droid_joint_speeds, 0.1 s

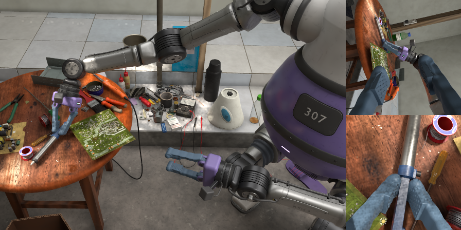R joints 34 43 2 34 72 -62 108, 571 -631 29, 60 24 -77, 38 -93 0, 9. L joints 33 5 -68 83 43 -5 82, 469 -207 161, 41 -91 -5, 6 -3 100, 40. Torso joints 10. Camera 867 162 835, -53 -50 -69, -71 71 3

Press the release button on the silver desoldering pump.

[0.04, -0.03, 0.00, -0.13, 0.00, 0.04, -0.10, 1.00, 0.02, 0.02, -0.07, -0.06, 0.00, 0.26, -0.05, 0.61, -0.001]
